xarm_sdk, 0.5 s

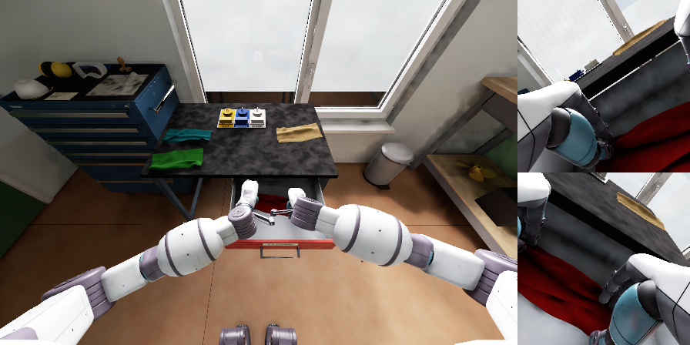R 546 -146 712, 2 -1 -100, 98 -17 2, 47, tips 22 24 153, 30 92 155, 6 92 155. L 617 30 716, 41 0 -91, -91 1 -41, 0, tips 22 -47 154, 31 -64 155, 6 -63 154. Base. Head 0 52. Camera 198 0 1419, 62 0 -79, 0 -100 0
right.set_servo_cartesian([545.8, -146.1, 712.2, 178.7, 0.4, 80.0])
right.set_gripper_position(339)
right.move_thumb(21.6, 23.8, 153.1)
right.move_index(29.8, 91.7, 154.6)
right.move_middle(5.6, 91.5, 154.7)
left.set_servo_cartesian([616.6, 30.4, 716.3, -155.5, 0.0, -90.4])
left.set_gripper_position(0)
left.move_thumb(21.5, -47.3, 153.9)
left.move_index(30.5, -64.4, 155.3)
left.move_middle(5.5, -62.8, 153.9)
base.move(0.0, 0.0, 0.0)
head.move(0.0, 52.0)

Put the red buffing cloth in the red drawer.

right.set_servo_cartesian([547.9, -147.0, 729.8, 179.1, 0.3, 80.0])
right.set_gripper_position(330)
right.move_thumb(21.5, 24.1, 153.1)
right.move_index(29.8, 90.9, 154.6)
right.move_middle(5.6, 91.4, 155.1)
left.set_servo_cartesian([616.8, 30.3, 716.3, -155.5, 0.0, -90.4])
left.move_thumb(22.4, -61.5, 149.3)
left.move_index(29.4, -53.4, 151.1)
left.move_middle(5.8, -60.0, 152.4)
base.move(0.0, 0.1, 0.0)
